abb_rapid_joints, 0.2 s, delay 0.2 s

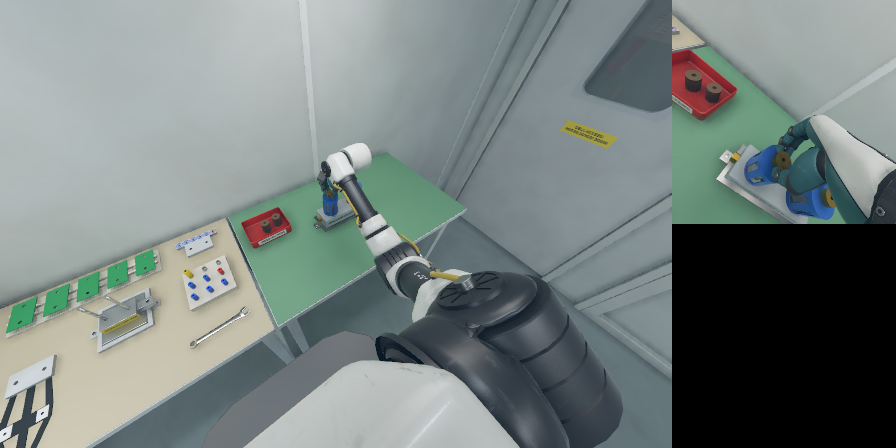R joints 28 23 87 25 -79 -4, 570 -371 147, 0 0 -100, 100 6 0, 19, tips 14 30 124, 24 62 125, 6 65 125, -10 41 58, -21 40 53. Torso joints 453. Base. Head -34 50. Camera 56 -49 701, 53 -36 -77, -56 -83 0
MoveAbsJ [28.2,22.7,87.3,24.7,-78.6,-4.2], vmax, fine, tool0;
g_MoveTo 18.8;
Set_thumb [14.4,29.7,124.0];
Set_index [23.8,62.3,125.1];
Set_middle [6.1,64.8,125.2];
Set_ring [-9.6,40.7,58.2];
Set_little [-21.3,40.3,52.6];
Set_torso [452.7];
Set_base [0.0,0.0,0.0];
Set_head [-34.2,50.1];

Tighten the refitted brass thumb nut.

MoveAbsJ [32.0,8.7,79.8,-18.3,-85.0,42.5], vmax, fine, tool0;
g_MoveTo 4.3;
Set_thumb [16.3,46.3,118.6];
Set_index [22.8,54.2,122.3];
Set_middle [5.5,55.6,121.2];
Set_ring [-10.6,41.9,55.9];
Set_little [-21.1,40.7,51.6];
Set_base [-0.1,0.0,0.0];
